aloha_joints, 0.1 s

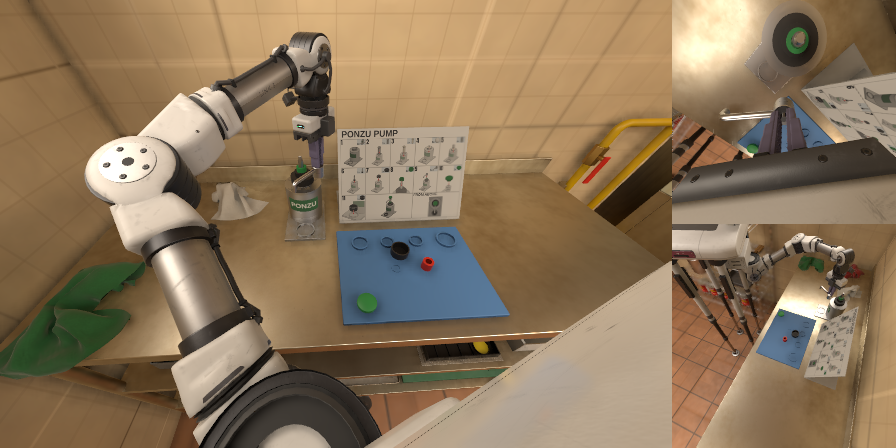R joints -20 115 82 77 -113 -103 81, 751 -207 1129, -1 0 -100, 62 -79 -1, 9. Torso joints 623. Base. Head -24 44. Camera 245 -33 1419, 65 -29 -70, -41 -91 0
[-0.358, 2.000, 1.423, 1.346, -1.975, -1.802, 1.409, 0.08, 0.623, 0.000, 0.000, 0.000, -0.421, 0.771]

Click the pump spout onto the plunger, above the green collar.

[-0.267, 2.040, 1.493, 1.090, -1.961, -1.848, 1.224, 0.00, 0.625, 0.000, 0.000, 0.000, -0.423, 0.771]
